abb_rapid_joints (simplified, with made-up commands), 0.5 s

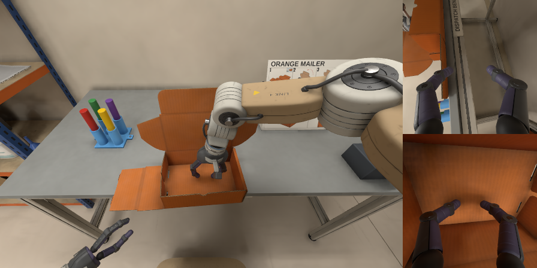R joints 99 -3 -111 77 -62 12 79, 402 -16 802, 0 15 -99, -6 99 15, 38, tips 0 -27 146, 0 28 147. L joints -19 57 -57 100 34 29 32, 257 240 721, 74 -65 -18, -13 11 -98, 65, tips 0 41 146, 0 -41 146. Torso joints 428. Base. Head 0 45. Camera 106 2 1300, 71 0 -71, 0 -100 0
T_ROB_R: MoveAbsJ [99.0,-3.0,-111.1,77.2,-61.7,12.4,79.1], v10, fine, tool0;
T_ROB_R: g_MoveTo 37.9;
T_ROB_R: Set_thumb [0.0,-26.5,145.6];
T_ROB_R: Set_index [0.0,27.9,146.6];
T_ROB_L: MoveAbsJ [-18.9,57.2,-57.2,100.3,33.9,28.8,31.8], v10, fine, tool0;
T_ROB_L: g_MoveTo 65.2;
T_ROB_L: Set_thumb [0.0,41.2,145.9];
T_ROB_L: Set_index [0.0,-40.5,146.3];
Set_torso [427.9];
Set_base [0.0,0.0,0.0];
Set_head [-0.1,44.9];

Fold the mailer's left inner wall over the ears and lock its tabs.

T_ROB_R: MoveAbsJ [97.3,-0.7,-110.8,78.3,-59.3,11.4,78.1], v20, fine, tool0;
T_ROB_R: g_MoveTo 44.5;
T_ROB_R: Set_thumb [0.0,-34.2,148.8];
T_ROB_R: Set_index [0.0,28.0,146.7];
T_ROB_L: MoveAbsJ [-15.8,56.7,-56.7,100.3,31.1,26.4,32.4], v40, fine, tool0;
T_ROB_L: g_MoveTo 65.3;
T_ROB_L: Set_thumb [0.0,40.7,145.9];
Set_base [0.1,0.0,0.0];
